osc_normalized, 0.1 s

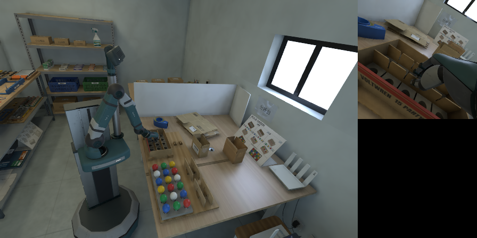R 6 450 833, -22 16 -96, 22 97 11, 0, tips 16 39 124, 25 54 126, 6 53 125. Base. Camera 1043 -107 1761, -68 53 -51, 56 82 10

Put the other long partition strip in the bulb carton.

[0.000, 0.000, 0.000, 0.000, 0.000, 0.000, 0.83, 0.000, -0.024, 0.001, 0.000, 0.027, 0.004, 0.000, 0.028, 0.001, 0.000, 0.000, 0.000]
